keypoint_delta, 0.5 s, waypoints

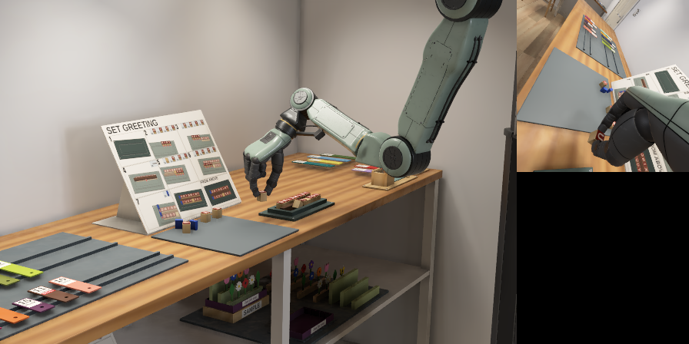R 14 484 2104, -8 99 12, -86 -1 -50, 6, tips 19 38 148, 21 72 150, 8 53 78, -13 50 69. Base. Camera 1419, 0 20 98, 100 -1 0

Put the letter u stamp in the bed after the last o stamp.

R584515558483500491504500485t501506498i501493498m500500501r500500501 B500500500
